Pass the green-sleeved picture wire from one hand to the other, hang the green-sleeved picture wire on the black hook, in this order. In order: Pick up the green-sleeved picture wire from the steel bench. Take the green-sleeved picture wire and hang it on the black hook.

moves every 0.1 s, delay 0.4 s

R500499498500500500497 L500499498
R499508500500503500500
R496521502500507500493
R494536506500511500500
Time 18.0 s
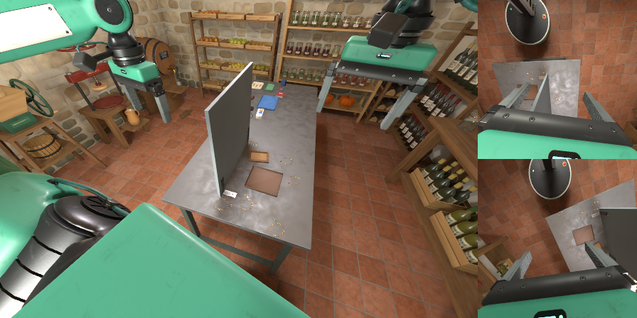C546 R556550326500600500415500553110e618507256 L440562351501600501415500552110e363523302

R492547509500515500494e497514514
R491552509501517500500e496514515
R491553508501517500494e496517517
R491553508500517500500e495519518
R492554508500518500493e493519518
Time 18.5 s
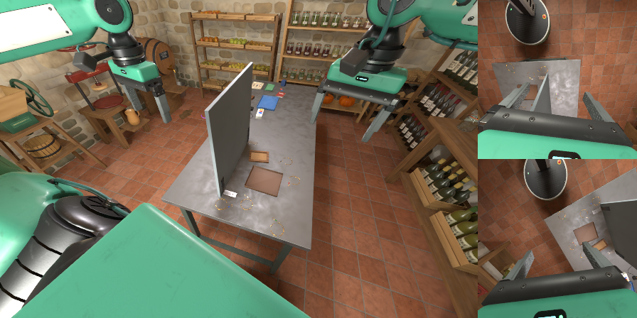C546 R553564329500600499425500566095e617511260 L440562352501600501415500552110e363523302

R492555508501519500500e492520519
R492553507501519500494e493522518
R493553506501518501500e491522518
R494554506501519501493
R494553506501520500500
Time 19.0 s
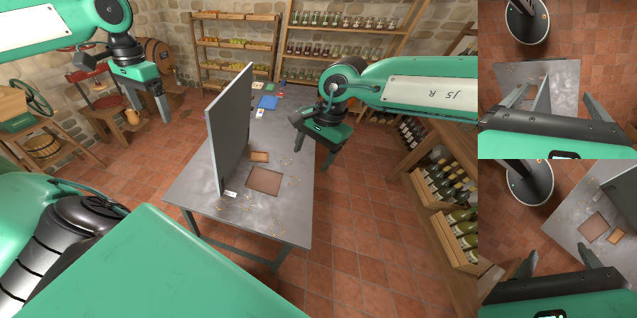C546 R548595334500600499451501587082e614521270 L440562351501600501415500552110e363523302

R494554506500520500492
R494555505500521500500
R494554505501522500492
R495554504501522500500e484529516
R496554504501523500493
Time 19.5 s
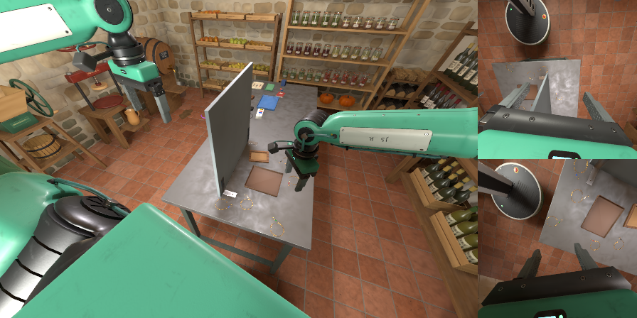C546 R544625338500600499486501599061e608534280 L440562351501600501415500552110e363523302

R496554503501525500500
R496555503501526500500
R497555503500526500500
R498555502500526500500
R498551501501520500500e491546501
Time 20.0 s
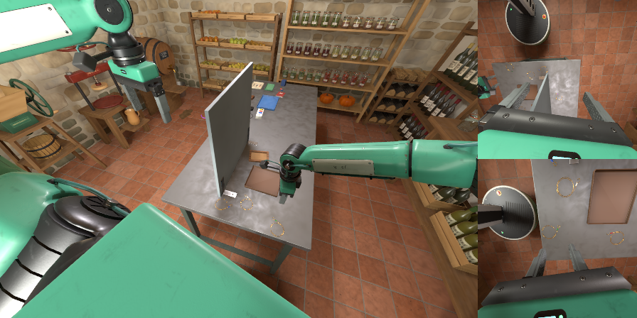C546 R542656341500600500530500595046e601551287 L440562351501600501415500552110e363523302

R499545500501513500500e492544499
R500535499501507500500e494536497
R500523499e498529495
R501513499e499521496
Re498509499
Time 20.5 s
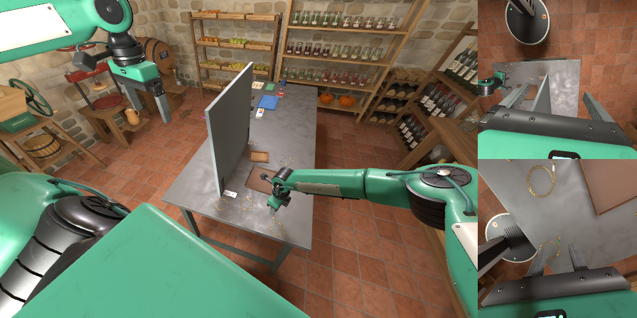C546 R540684342500600499565501576046e594574290 L441562351501600501415500552110e363523302

hold
hold
hold
hold
hold
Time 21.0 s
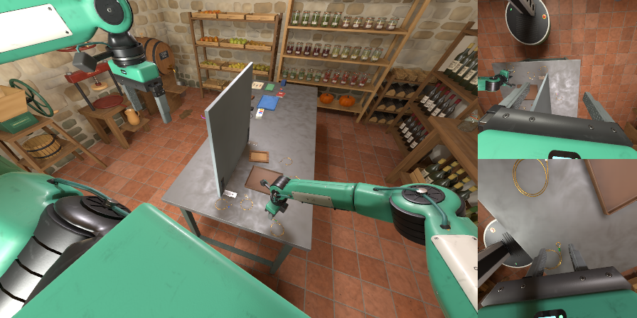C546 R540692343500600500566500575046e594582288 L441563351501600501415500552110e363524302

R501498497
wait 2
R500499499500500500476
R500504499
R500510499
R501515499500501500500
R501516499
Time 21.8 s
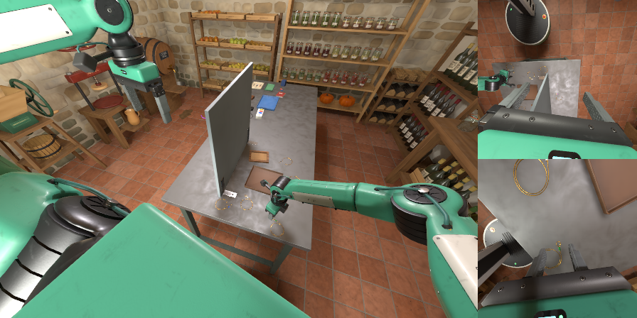C546 R540692342500600500566500575044e594582288 L441563351501600501415500552110e363524302

R501514498
R501510498
R501509498
R500508499
R500506499
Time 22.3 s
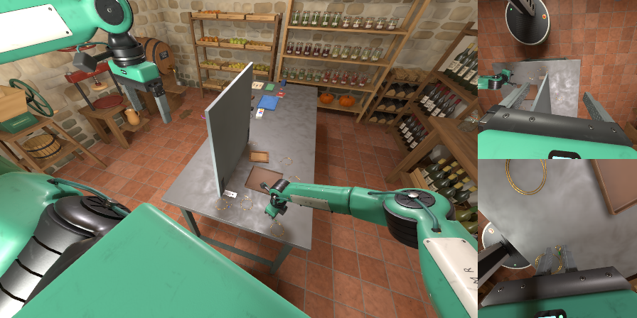C546 R540698343500600500567500574022e592588288 L441563351501600501415500552110e363524302

R500504499
hold
R500505499
hold
hold
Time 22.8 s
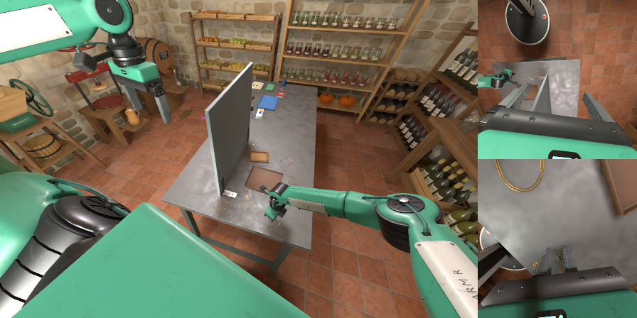C546 R541702343500600500567500574022e591590288 L441563351501600501415500552110e363524302

R499502499
R499499500
R499499501
R498499500
R498502499
R500504499e498510497
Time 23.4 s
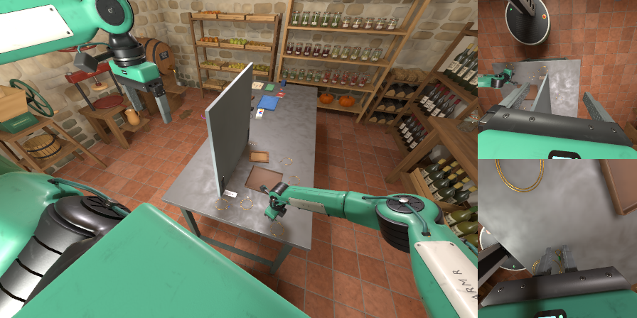C546 R541702343500600500567500574022e591590288 L441563352501600501415500552110e363524302

Re499511497
R500505499
hold
hold
R500505499500500500492
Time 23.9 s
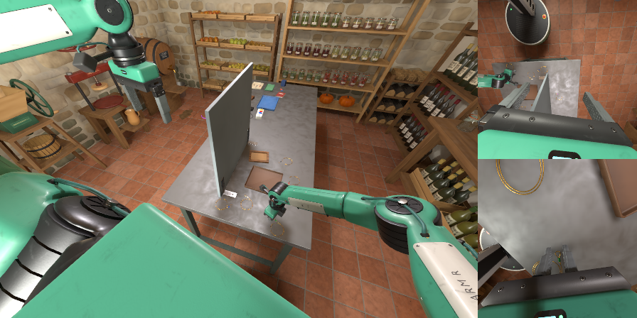C546 R540702344500600500567500574022e591592287 L441562351501600501415500552110e363524302

hold
hold
R500505498500500500494
hold
R500505498500500500495
hold
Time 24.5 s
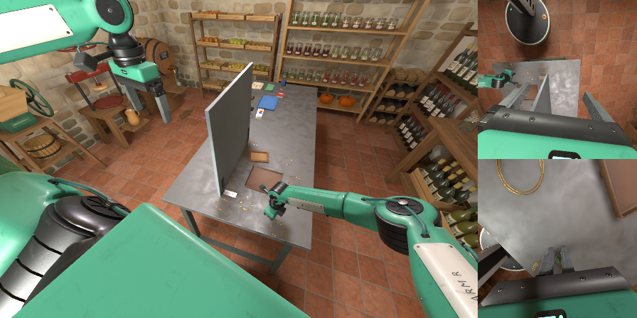C546 R540702344500600500567500574014e591592287 L441562352501600501415500552110e363524303

hold
R500499497 L504511492496497499495
R500493495 L507524485491494498486
R500484495502500502500 L509534479487491496500
R499477494504499504500 L512540475485489495492
R498477491507498508500 L515542473484489495500
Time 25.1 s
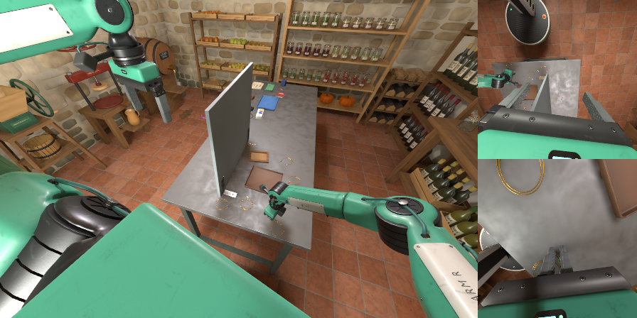C546 R540702343500600500567500574011e591592287 L441564350501600498414502551105e363524303

R497477489510498512500 L516543473483489495491
R496477488511498514500 L518543476483488495500
R495477486512497514500 L520542477483488496491
R494478484512497515500 L521542478483488495500
R493478482512497515500 L522541478483488495491
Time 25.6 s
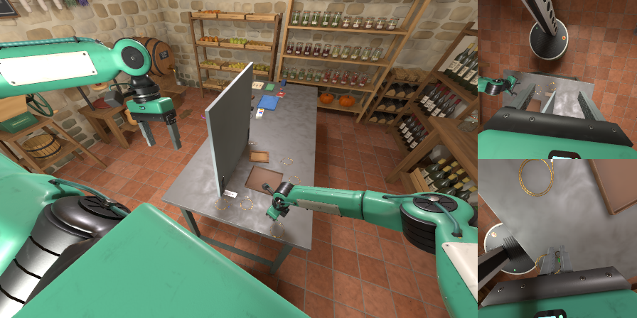C546 R539692340489599510565500576011e604584283 L448587338513595471407521530079e362531306

R493478480512497515500 L524541479483488495500
R494478478512497516500 L526540480482488495490
R494478478511497516500 L527538481482487495500
R493479478511496516500 L528538481482487494490
R493480477511496516500e521514465 L529536482482487494500
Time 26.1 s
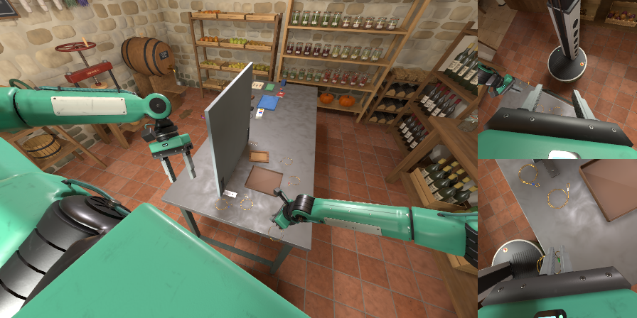C546 R535680331462587530561499579011e622583269 L460610327530579446406535499061e363544315

R493480477511497516500e518517464 L531536483481486495489
R493480478511497516500e515515466 L533534485480486495500
R493480478511497516500e512512470 L534533485479485494489
R493481479511497516500 L535530487479485494500
R492481480510497516500 L535528487479485494500
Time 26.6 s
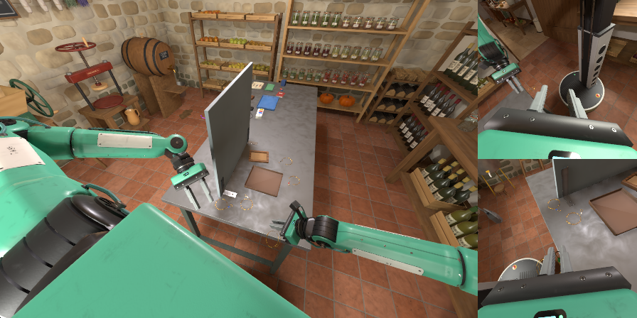C546 R532668320437565543556500583011e636592248 L476631318552552432415537463030e367569322

R492481482510497517500 L535524489479484494500
R493481484510497517500 L534521490479484494500
R493482486510497517500 L533517491479485494500e515554473
R492482488509496517500 L532513492479486494500e516556463
R493483491509496516500 L531510493484488496500e517551461
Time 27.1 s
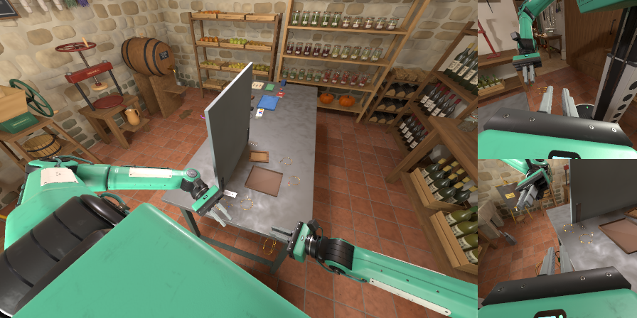C546 R527657309419533549552500585011e640598234 L495647312575516435434523429019e374599319

R493483494509497516500 L529507493489491497500e518543465
R494486496507498513500 L523504493494495498500e516531475
R496490497505499510500 L516502495e513520484
R499495499503499505500 L508500497e508510492
R499498499 Le503504498
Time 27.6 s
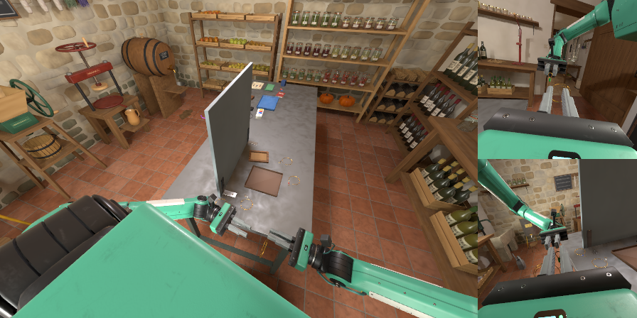C546 R524649305412502547547500588011e640601232 L511653309587490452452503412019e381622305

hold
hold
hold
hold
L500499498
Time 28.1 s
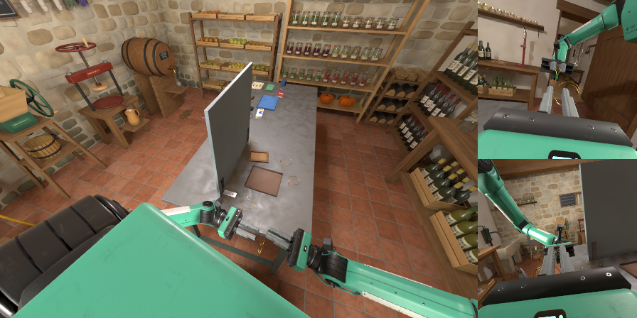C546 R522645304411488545545500589011e638605233 L516654308588488455455500411019e386632297

R499500499
hold
hold
hold
hold
hold
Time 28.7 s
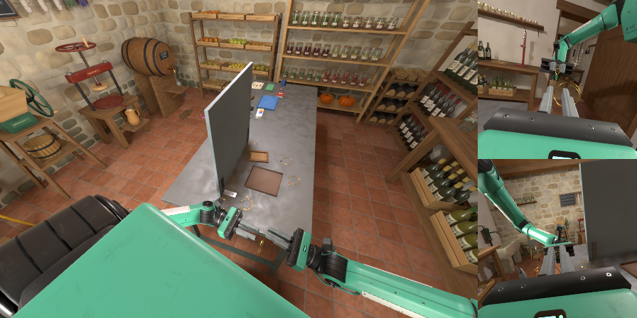C546 R522645304411488545545500589011e637605233 L516654307588488455455500411019e386631297

L503496498
L506494498
L509492497
L511491497
L511492496
L509494496
L508496495
L507498495
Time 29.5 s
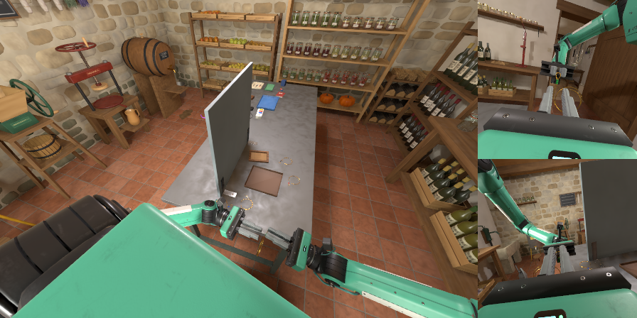C546 R522645304411488545545500589011e637605233 L520651307588488455455500411019e387632298

L506499496
L504499497
L502499498
hold
hold
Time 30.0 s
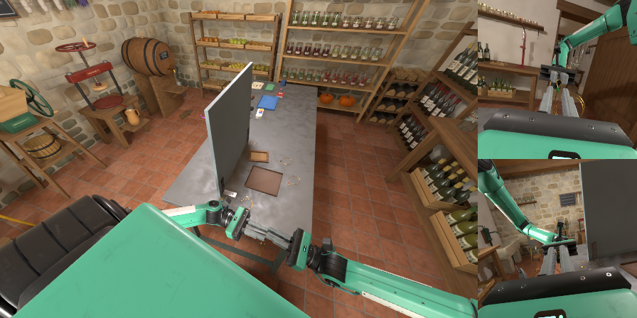C546 R522645304411488545545500589011e637605233 L524650305588488455455500411019e390634299

hold
L500499499500500500492
hold
L500499499500500500496
hold
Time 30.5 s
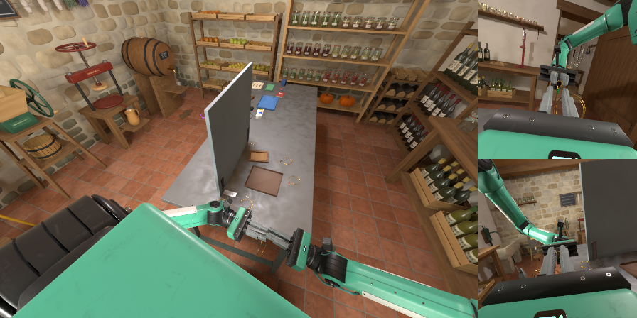C546 R522645304411488545545500589011e637605233 L525650305588488455455500411019e390634299

L499500499501500500497
hold
L500499499500500500500
L500499499
hold
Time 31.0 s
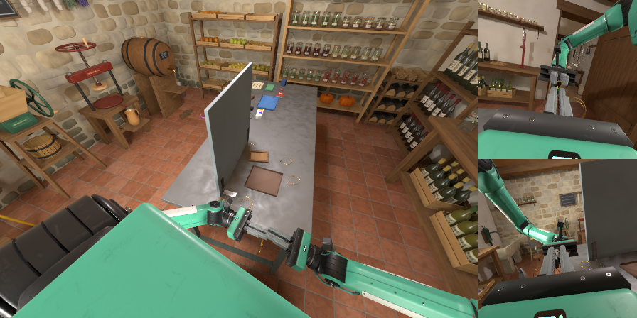C546 R522645304411488545545500589011e637605233 L525649305588488455455500411004e390634299

hold
hold
hold
hold
hold
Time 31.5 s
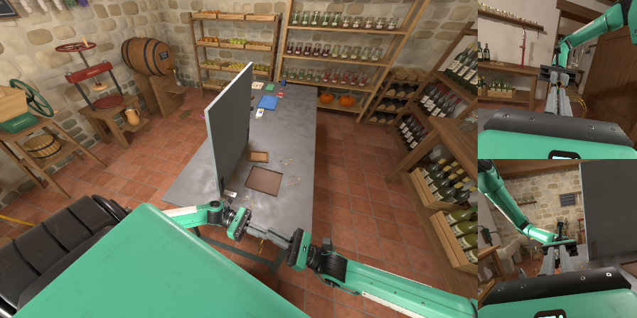C546 R522645304411488545545500589011e637605233 L525649305588488455455500411004e390634299

hold
hold
R500500498500500500513
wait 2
R500499499
R501499498
R508500494
R516502488 L499499499
R524503482 L495494501500500501500
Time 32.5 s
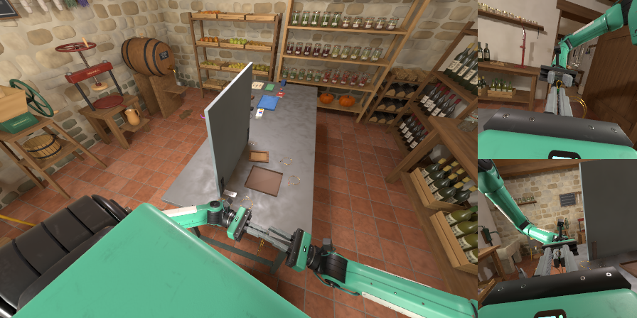C546 R522645304412488545545500589024e637605233 L525649305588488455455500411004e390634299

R529503478 L491486503501499502500
R531503477 L491473504503497506500
R531504476 L494462504504495509500
R531505477 L497455504505494512500
R530505478 L499454504506494512500
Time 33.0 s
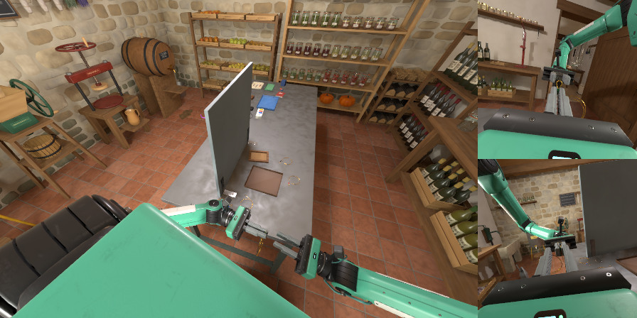C546 R532647297412488545546500589024e642600226 L523647306589489455455500411004e387632300

R524503482 L499462503505495510500
R517502487 L499471502503496507500
R508501493 L499484500
R502499497
L499500499500500500500
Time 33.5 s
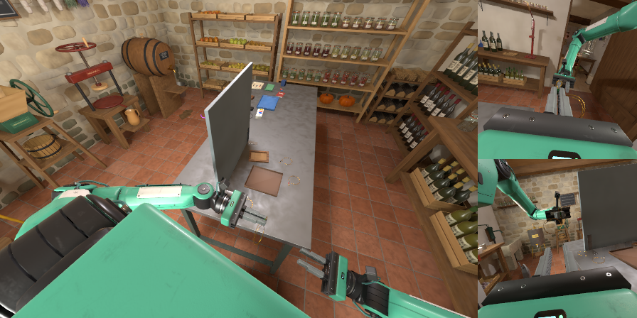C546 R548649286412488545546500589024e648593214 L521625308593512465464500407004e378608318

hold
hold
hold
hold
hold
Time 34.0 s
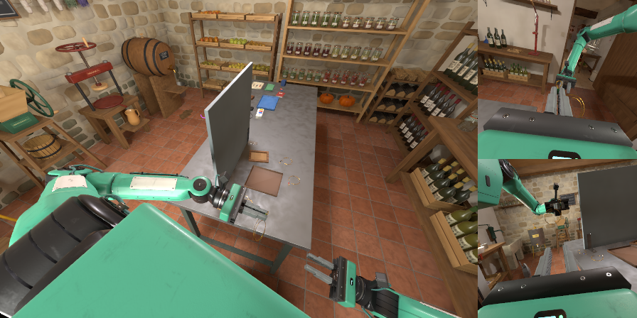C546 R551649284412488545545500589024e649591213 L521622308593515467466500406004e377603321

hold
B500501500
B499504498
R499500499 B497509496
B496514495
B495519493
B493524491
B492529490
B491533488
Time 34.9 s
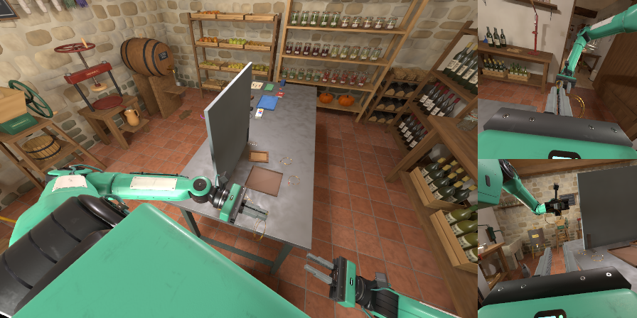C546 R550650284412488545545500589024e647592213 L521622308593515467466500406004e375603322

B490537486
B488541484
B488545483
B487549482
B486552480
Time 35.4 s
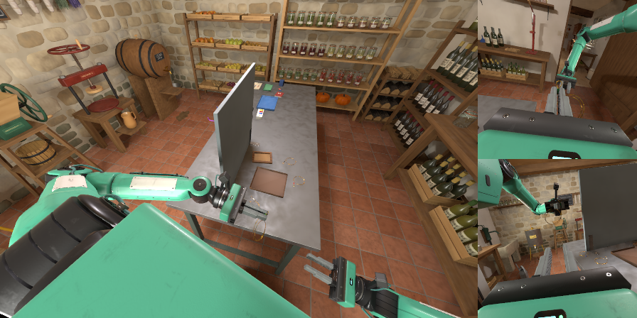C546 R550650284412488545545500589024e646592212 L521622308593515467466500406004e375603323

B485555479
B484559478
B484561477
B483563476
B482566475
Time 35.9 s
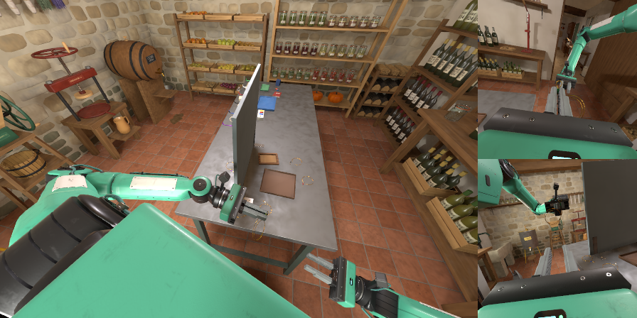C546 R550650284412488545545500589024e645592212 L521622308593515467466500406004e374603323

B482567475
B482570474
B481571474
B481572473
B481572473
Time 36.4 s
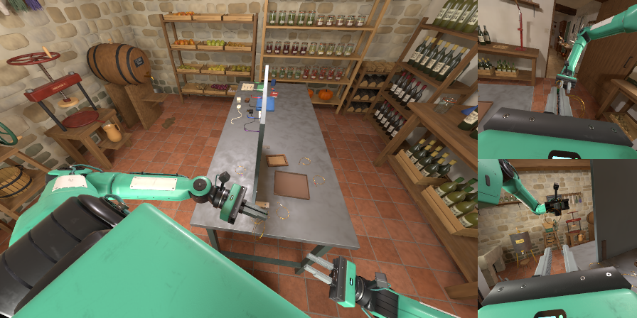C546 R551650284412488545545500589024e645592212 L521622308593515467466500406004e374603324

B481571473
B481572473
B481572473
B482570474
B482569474
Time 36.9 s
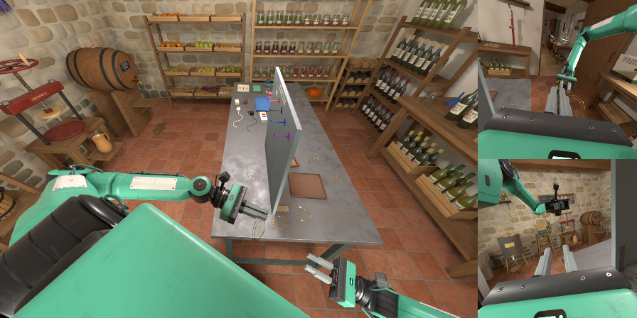C546 R551649284412488545545500589024e645592212 L521622308593515467466500406004e375603324

B482567475
B482565475
B483563476
B484561477
B485558478
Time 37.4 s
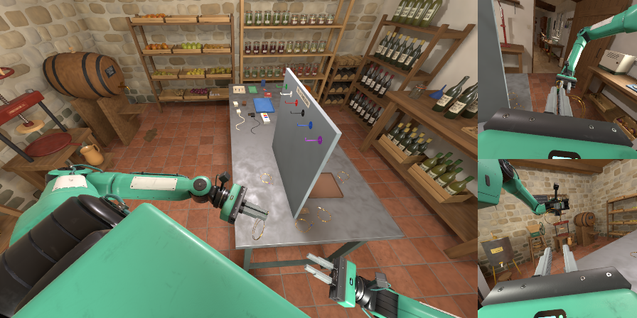C546 R551649284412488545545500589024e645592212 L521622308593515467466500406004e375603323

B485554480
B486552481
B487548482
B488544483
B489540485
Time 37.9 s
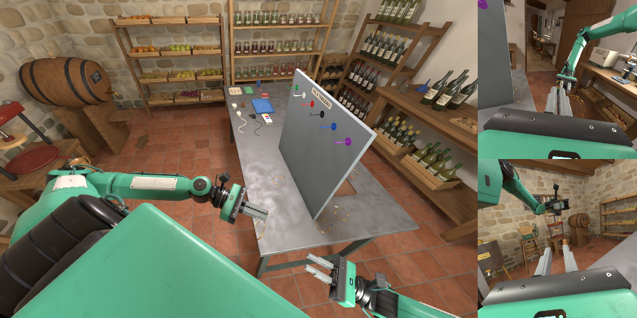C546 R551649284412488545545500589024e646592212 L521622308593515467466500406004e375603323

B490536486
B491531488
B492527490
B494522492
B495518493
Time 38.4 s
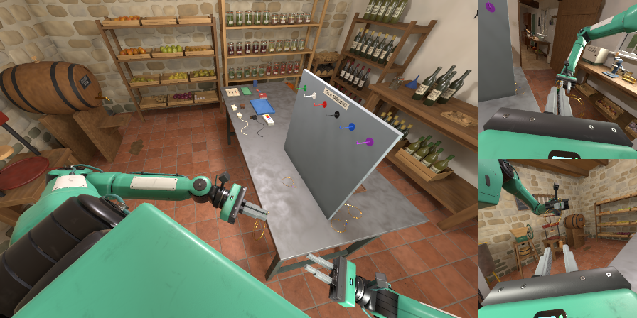C546 R551649284412488545545500589024e647592212 L521622308593515467466500406004e376603322

B497513495
B498508497
hold
hold
hold
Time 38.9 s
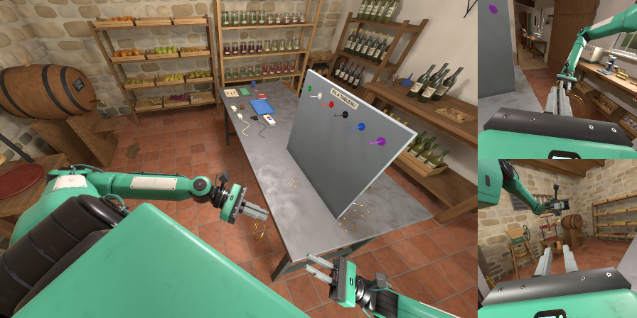C546 R551649284412488545545500589024e649592213 L521622308593515467466500406004e377603321

hold
hold
L504495508500499501500
L511491518501497502500
L517487527502495503500
